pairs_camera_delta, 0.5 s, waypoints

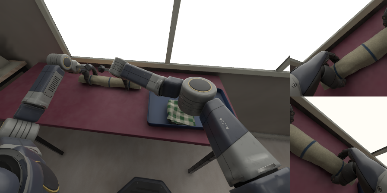R -95 -75 709, 1 62 79, 17 -78 61, 58, tips 15 10 124, 23 83 126, 6 83 125, -10 40 66, -21 39 60. L -323 -105 734, 1 62 79, -17 78 -61, 58, tips 15 -11 124, 24 -83 126, 6 -84 125, -10 -40 67, -21 -39 60. Base. Camera 1284, 0 -67 -75

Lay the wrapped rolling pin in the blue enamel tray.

R: position x=+0 y=+0 z=+0 grip=-15 thumb thumb_x=+0 thumb_y=+8 thumb_z=+0 index index_x=+0 index_y=-8 index_z=+0 middle middle_x=+0 middle_y=-8 middle_z=+0 ring ring_x=+0 ring_y=+0 ring_z=+0 little little_x=+0 little_y=+0 little_z=-1 | L: position x=-1 y=+0 z=+0 rotation rx=+0.0 ry=+0.1 rz=+0.1 grip=-14 thumb thumb_x=+0 thumb_y=-7 thumb_z=+0 index index_x=+0 index_y=+9 index_z=+0 middle middle_x=+0 middle_y=+8 middle_z=+0 ring ring_x=+0 ring_y=+0 ring_z=+0 little little_x=+0 little_y=+0 little_z=+0 | base forward=+0 left=+0 turn_left=+0.0
